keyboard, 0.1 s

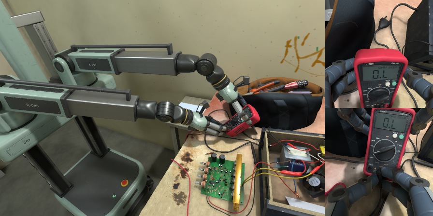R 154 503 545, 84 53 10, 18 -9 -98, 0, tips 0 -8 144, 12 11 146, -12 9 145. L 241 454 542, 53 82 -22, -20 -13 -97, 70, tips 0 45 145, 12 -43 146, -12 -41 147. Camera 1288, -9 56 82, 99 17 0

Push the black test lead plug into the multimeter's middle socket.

R> x1 L> x15
